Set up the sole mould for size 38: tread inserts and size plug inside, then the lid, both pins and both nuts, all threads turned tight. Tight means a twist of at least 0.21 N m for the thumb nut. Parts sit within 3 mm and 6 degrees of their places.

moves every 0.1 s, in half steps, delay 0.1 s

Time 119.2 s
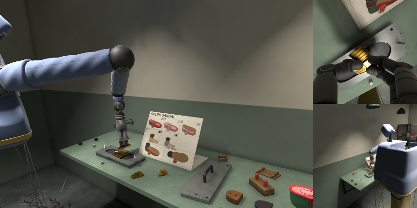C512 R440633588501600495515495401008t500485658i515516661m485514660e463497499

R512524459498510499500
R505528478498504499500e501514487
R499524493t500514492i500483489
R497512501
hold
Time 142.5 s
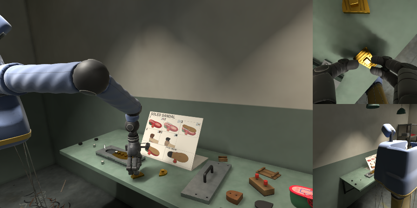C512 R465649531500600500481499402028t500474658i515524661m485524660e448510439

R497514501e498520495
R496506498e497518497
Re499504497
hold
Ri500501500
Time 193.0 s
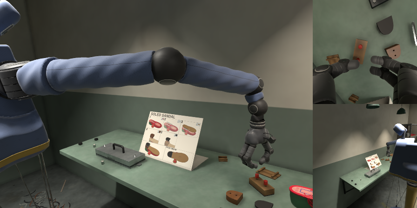C512 R610625479499600501407500464026t500475659i515523660m485524660e512506439

R535544474
R516544485
R503536492e504536545
R497526498e502528537
R494512501e503522530
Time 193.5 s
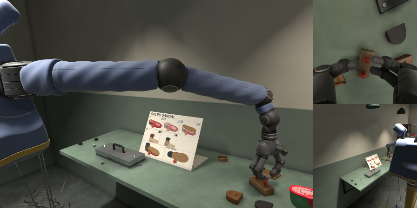C512 R616636475500600500407500464026t500475659i515523660m485524660e513513448

Re502522524
hold
hold
hold
R493504502
R492514501500502500500
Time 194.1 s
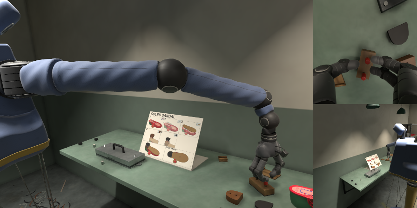C512 R616637475500600500407500464026t500475659i515523660m485524660e513514448

R492520501
R494520498
R494516498
R494510498500500500500
hold
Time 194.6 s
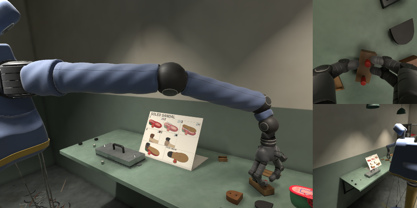C512 R616643476500600500406500465026t500475659i515523660m485524660e513517450

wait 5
R494496498
hold
hold
Rt500508499i500495500m500495500
hold
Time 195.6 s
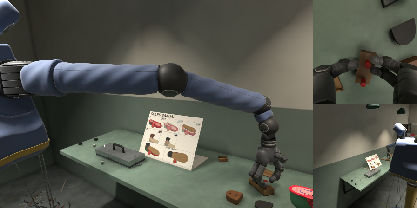C512 R616643476500600500406500465024t500476659i515523660m485523660e513517450

Rm500495500
Rt500503500i500495500m500495500
Ri500495500m500495500
Rt500502500i500495500m500495500
Rt500503500i500495500m500495500
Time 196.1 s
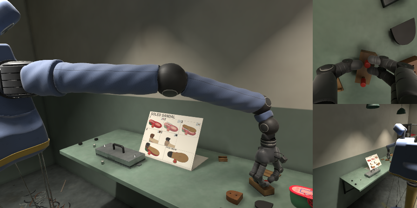C512 R616643476500600500406500465009t500483658i515515660m485515660e513517450

Rt500503500i500495500m500495500
Rt500504500i500495500m500498500
Rt500499499i500500499m500499499
Rt500501498i500500499m500498498
hold
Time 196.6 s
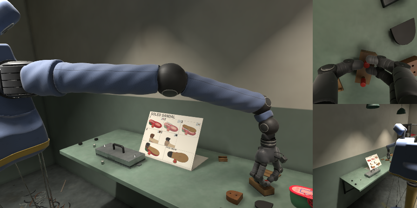C512 R616643476500600500406500465005t500485658i515512660m485512660e513517450

R494490498t500502499i500499500m500497499
R493478500
R493468500
R494460498i500498499
R494460498t500502499
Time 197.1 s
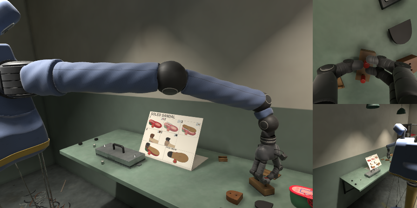C512 R616638476500600500406500465004t500486658i515512660m485512660e513514448

R494462501
R494472501
R494484498
hold
hold
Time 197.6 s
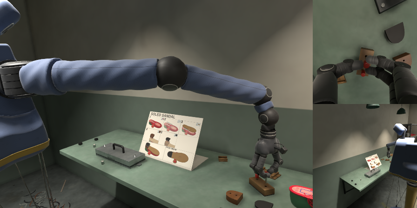C512 R616633476500600500406500465003t500486658i515511659m485512660e513511446

hold
R480480503
R461462508
R437456518500502500500
R417460528500504500500
R403468540500506500500
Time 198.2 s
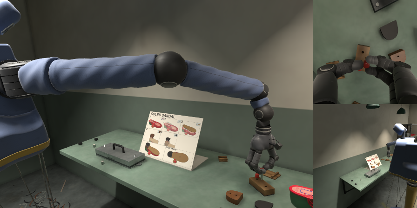C512 R607627478501600500406501466003t500486658i515511659m485512660e510505431

R398474546500508503500
R397478555500508503500e489494462
R398482556500508503500e492496471
R398482559500508503500e494496478
R398484559500510503500e497498488
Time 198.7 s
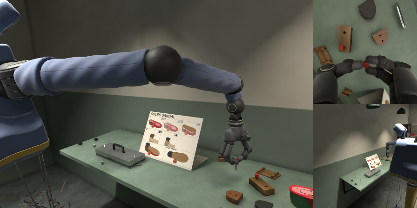C512 R582621491501600500404501472003t500486658i515511659m485512660e506503416

R398486563500512503500e500502497
R401490563500512503500e502502504
R403490567502510501500e504498515
R403490567500512500500
R401492569500512500500
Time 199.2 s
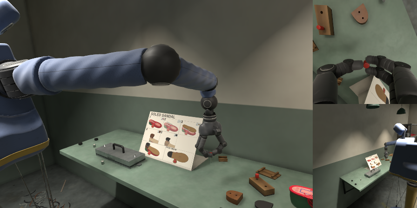C512 R557619507502600500402502482003t500486658i515511659m485512660e506503416

R404492568500512503500
R404494568500512503500
R406496569500512503500e514494545
R406496569502512501500e514492545
R407494571502512501500e514494555
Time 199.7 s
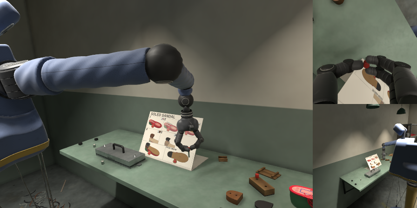C512 R533618525502600500400502493003t500486658i515511659m485512660e509501425

R406496569500510500500e515496561
R407498571500510500500e514498568
R408498573502510501500e513498572
R409502572502510501500e512500574
R409500572502510501500e510498580
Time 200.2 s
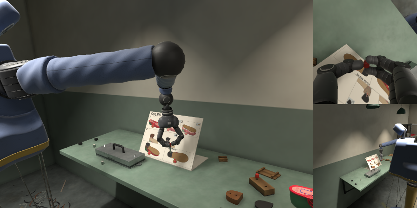C512 R509618544502600500400502503003t500486658i515511659m485512660e513500443

R407502571500510500500
R409502572500508500500
R409506572502506501500e502504591
R413508570502506501500e498478596
R417510565502506501500e493478600
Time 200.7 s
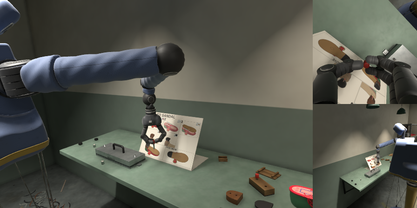C512 R486620562502600500401502510003t500486658i515511659m485512660e514498468

R424510558e491492588
R433518547
R450520537
R464524525
R480526513
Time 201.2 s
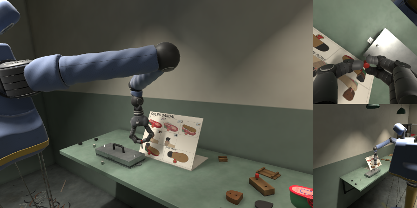C512 R470625576502600500401502512003t500486658i515511659m485512660e512499487

R490524503
R496512499
hold
hold
hold
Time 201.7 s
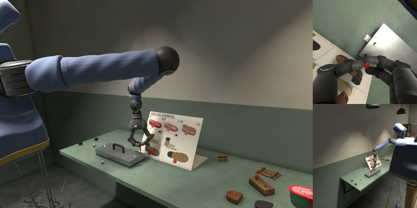C512 R468629577502600500401502512003t500486658i515511659m485512660e512501488

R497498500
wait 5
R500498500
hold
hold
R497496500
hold
R498498499
R498504493
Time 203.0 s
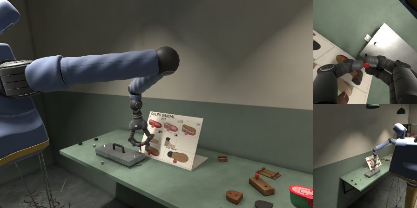C512 R469629577502600500401502512003t500486658i515511659m485512660e512501488

R498510489
R497508490
R498504496
R498502499
R497502500
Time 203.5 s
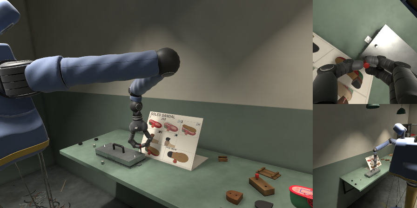C512 R469632575502600500401502512003t500486658i515511659m485512660e512503487

R496502499
R497504500
R498506499i500499500m500497498
R498508499
R497512498
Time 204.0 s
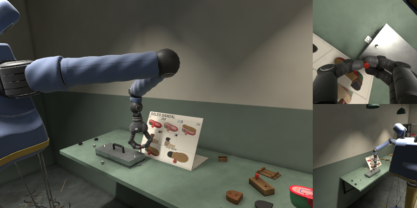C512 R469633575502600500401502512003t500486657i515511659m485511660e512504487

R497512500e499502504
R497508500e498504506
hold
hold
hold
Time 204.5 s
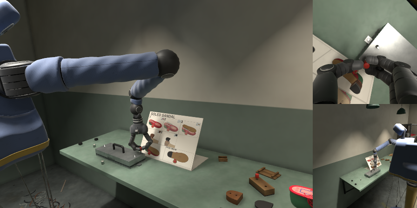C512 R469635575502600500401502512003t500486657i515511660m485511659e512504488

Ri500499499m500498500
Rt500499500i500501500m500501500
Rt500495501i500506500m500506500
Rt500492502i500509501m500509501
Rt500493501i500509501m500509501
hold
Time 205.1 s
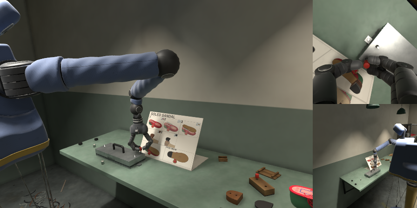C512 R469635575502600500401502512017t500479659i515518660m485519660e512504488

hold
hold
hold
R498486499
R496474499
R494468501
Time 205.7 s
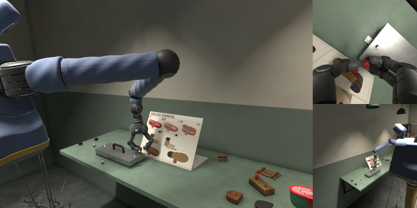C512 R469633575502600501401502512022t500477659i515521661m485521660e512503487

R490470500
R483480500499500502500
R473492502
R469504504499500502500
R472510504500500503500
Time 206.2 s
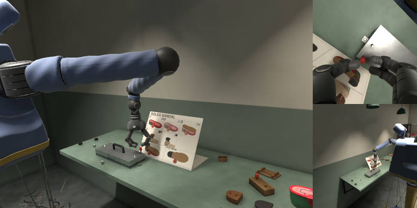C512 R464630576501600500401501512022t500477659i515521661m485521660e512502489

R482520501
R493526500e499514504
R498530499
R498530499
R497530498
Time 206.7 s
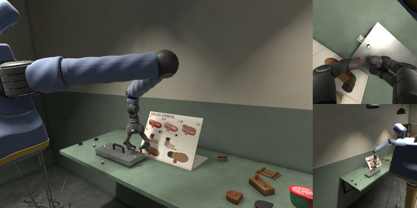C512 R462637576500600500401500513021t500478658i515521661m485521660e511506491

R497526498
R497520498t500499503
R497516498499500502500t500497505
Rt500495507
Rt500494508
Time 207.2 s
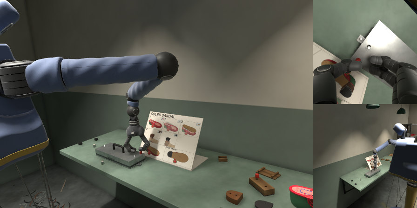C512 R462638576501600500401501513017t500482653i515521661m485521660e511507492

Rt500492509
Rt500491510
R497514498t500490511
Rt500489511
Rt500488511
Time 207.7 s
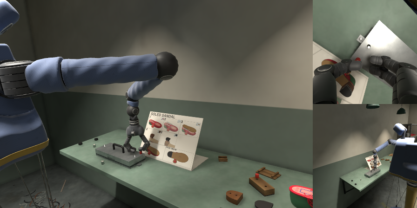C512 R462638576501600500401501513017t500482655i515521661m485521660e511507492

R498512496t500484511i500502500m500502500
R500490497t500483511
R506468489t500482511
R528456466502500501500t500485507e510474440
R551452438504500498500t500498500e514474401
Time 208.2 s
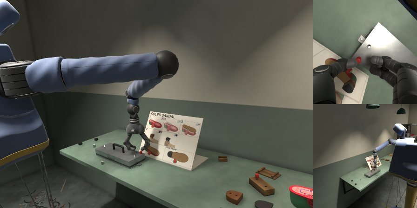C512 R465633574500600500401500513036t500465666i515523661m485523661e512504487

R576458422508500493500t500508494e514480371
R591470415508502489500t500511493e510488360
R601478418511502486500i500500499e502494357
R603484422510500483500t500504497
R606490425510500480500
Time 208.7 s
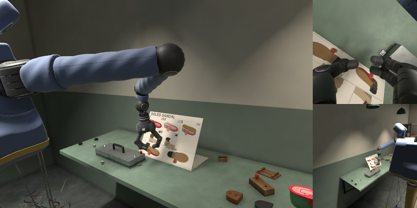C512 R489626553510599509401509513026t500474659i515523660m485523661e514500452

R608488429507502480500
R610490430504502481500e482512394
R610492433502502484500e479504407
R612494434498502489500
R612494437498502493500
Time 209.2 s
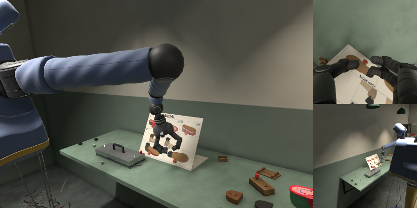C512 R519624535523596512404521515026t500475659i515523660m485523661e509503425

R617494437496502495500
R617496437495502496500e483504452
R615498439496502499500e490500470
R616498442494502501500
R616500442492502507500
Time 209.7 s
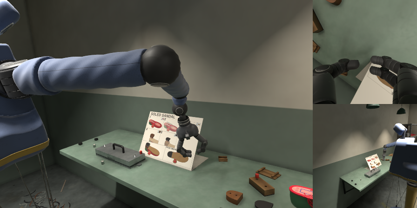C512 R550624519524597508404522516026t500475659i515523660m485523661e505504413

R617500443493502512500
R619500444494502515500
R619502444492502517500e520494557
R619504444494502518500e524492575
R618506446495502516500e526498592
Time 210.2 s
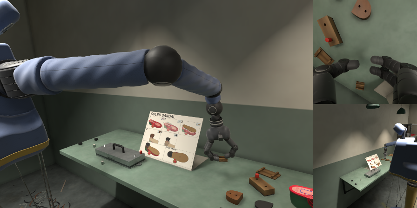C512 R581626504509600503402508516026t500475659i515523660m485523661e508503423

R609506447495502514500e526508602
R599508454496502509500
R587510460498500503500
R573516462497500500500
R556520469498500499500
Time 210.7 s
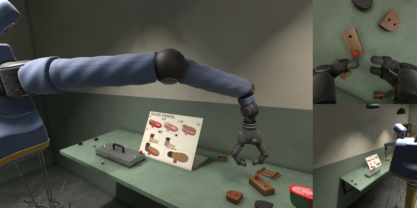C512 R607630492499600500401499516026t500475659i515523660m485523661e513507445

R540524480
R520526490
R502524497
R494514498
hold
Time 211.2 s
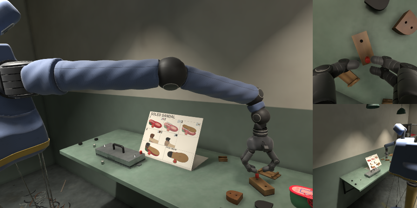C512 R613637489499600500401499516026t500475659i515523660m485523661e514512454

hold
hold
hold
R494506501
R493516500
R493522500
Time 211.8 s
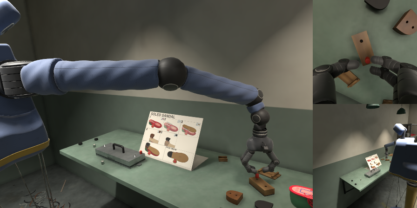C512 R613638490500600500401500516026t500475659i515523660m485523661e514513454

R493522500
R494516501
R494512498
hold
R496498499
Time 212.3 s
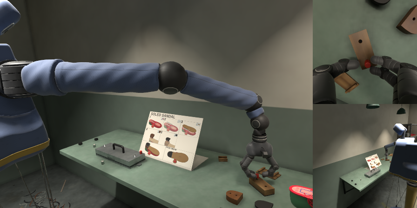C512 R613644490500600500401500516026t500475659i515523660m485523661e514516455

hold
hold
Rt500503500i500496500m500495499
Rt500504500i500495500
Rt500504500m500495500
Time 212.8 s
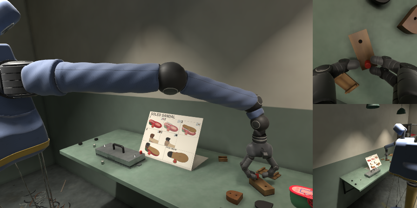C512 R613644490500600500401500516021t500477659i515520660m485520660e514516455

Rt500504500i500495500m500495500
Rt500503500i500495500m500495500
Rt500503500i500495500m500495500
Rt500504500i500495500m500495500
Rt500504500i500495500m500495500
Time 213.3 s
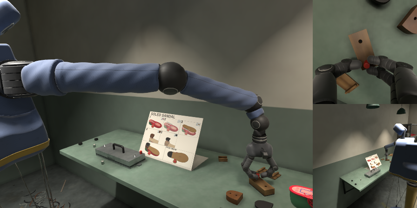C512 R613644490500600500401500516009t500482659i515514660m485514660e514516455

Rt500504500i500500501m500495500
Rt500505500i500501500m500500499
Rt500500499i500499499m500499499
Rt500501498i500496498m500498499
R493494500t500500498m500498499
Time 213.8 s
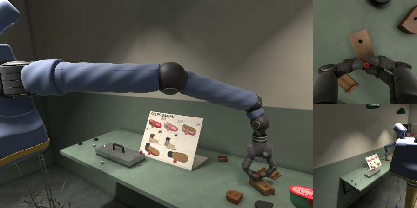C512 R613644490500600500401500516005t500485659i515512660m485511660e514516455

R493484500m500498499
R494472498
R496462499i500498500
R494460498
R496462499t500502500
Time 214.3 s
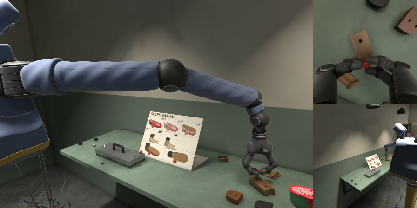C512 R613637490500600500401500516004t500485658i515511660m485510660e514513453

R496468499i500498499
R496478499
Rt500502499i500497499m500498500
hold
hold
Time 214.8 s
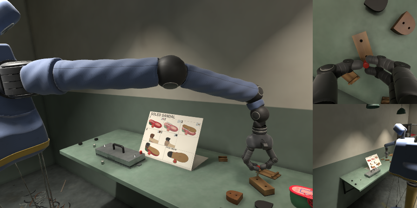C512 R613633490500600500401500516003t500485658i515511660m485510660e514511452

Rt500503499i500497498
Rm500498499
R493494500
hold
hold
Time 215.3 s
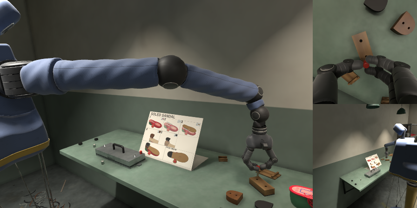C512 R613633490500600500401500516003t500485659i515511660m485510660e514510451

R494496498i500496498
hold
R493494500
R478480506
R459466512e498476473
R433458523
R412462534
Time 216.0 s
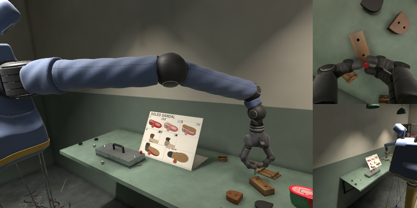C512 R607630491500600500401500516002t500485659i515510660m485510660e513505442

R400470543
R397476551
R395480557
R396482559e496496482
R395484561e498492493
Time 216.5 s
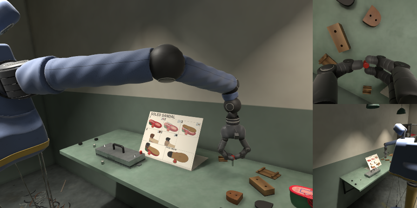C512 R582623504501600500401501516002t500485659i515510660m485510660e510502428

R395484561
R396486562
R398486563499498502500
R398488566
R398490566e507494530
